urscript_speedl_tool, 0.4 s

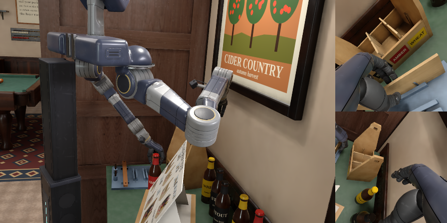R 204 355 1152, 0 100 0, 13 0 99, 96, tips 15 -12 123, 21 106 124, 4 106 125, -13 107 122, -28 104 102. L -25 701 1456, 0 100 -1, -99 0 -17, 23, tips 15 -28 124, 24 -66 125, 6 -66 125, -10 -41 66, -21 -39 59. Base. Camera 788, 2 27 96, 100 -6 0

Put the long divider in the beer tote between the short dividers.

speedl(in_tool([0.000, 0.000, 0.000, 0.00, 0.00, 0.00]), a=5) # right
rq_move(0) # right
set_thumb([0.000, 0.000, 0.000]) # right
set_index([0.000, 0.000, 0.000]) # right
set_middle([0.000, 0.000, 0.000]) # right
set_ring([0.000, 0.000, 0.000]) # right
set_little([0.000, 0.000, 0.000]) # right
speedl(in_tool([-0.001, 0.001, 0.000, 0.00, 0.00, 0.00]), a=5) # left
rq_move(221) # left
set_thumb([0.000, -0.012, 0.000]) # left
set_index([0.000, 0.017, 0.000]) # left
set_middle([0.000, 0.017, 0.000]) # left
set_ring([0.000, 0.000, 0.000]) # left
set_little([0.000, 0.000, 0.000]) # left
set_base([0.000, 0.000, 0.000])
